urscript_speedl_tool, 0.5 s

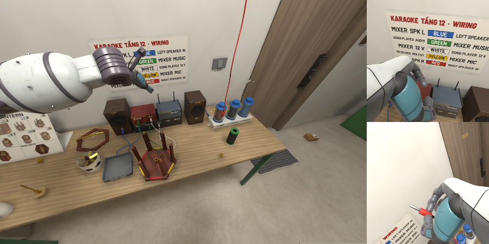R 167 -82 553, -62 58 52, 64 0 77, 0, tips 26 43 133, 29 70 135, 9 56 78. L -177 314 555, 43 83 36, 64 0 -76, 15, tips 24 -33 133, 26 -83 135, 9 -54 93. Base. Head 0 45. Camera 743, 0 71 71, 100 0 0

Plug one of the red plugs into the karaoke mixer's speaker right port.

speedl(in_tool([0.000, 0.000, 0.000, 0.00, 0.00, 0.00]), a=5) # right
rq_move(255) # right
set_thumb([0.000, 0.000, 0.000]) # right
set_index([0.000, 0.000, 0.000]) # right
set_middle([0.000, 0.000, 0.000]) # right
speedl(in_tool([0.000, 0.000, 0.000, 0.00, 0.00, 0.00]), a=5) # left
rq_move(223) # left
set_thumb([0.000, 0.000, 0.000]) # left
set_index([0.000, 0.000, 0.000]) # left
set_middle([0.000, 0.000, 0.000]) # left
set_base([0.000, 0.000, 0.000])
set_head([0.00, 0.00])
